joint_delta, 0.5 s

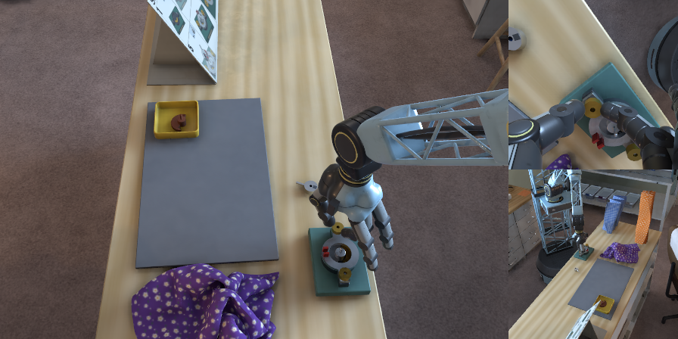R joints -15 40 -25 103 23 43 163, 724 -44 71, 0 0 -100, -100 9 0, 18, tips 0 -22 175, 30 100 175, 0 19 178, -30 100 175. Torso joints 480. Camera 584 497 952, 33 -51 -80, -83 -56 2

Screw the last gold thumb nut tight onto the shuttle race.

R501500501500498500497507t500495500i500500500m500505500r500500500
